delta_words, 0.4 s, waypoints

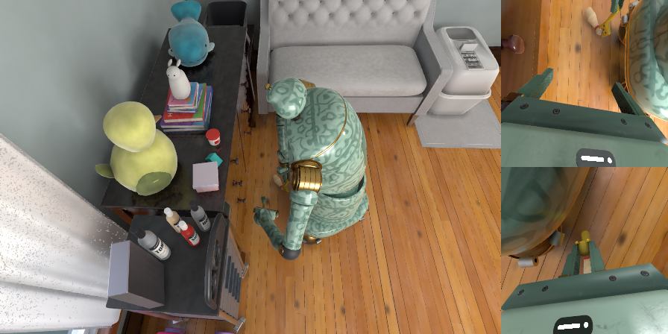R 139 1655 929, 10 91 -41, -85 -13 -51, 18. L 0 1521 655, 11 83 54, 98 1 -22, 110. Camera 1833, -5 84 53, 100 6 0

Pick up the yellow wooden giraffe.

R right 4 down 48 away 9 tipnear 3 ccw 1 tipright 3 close 18 L right 0 tipaway 0
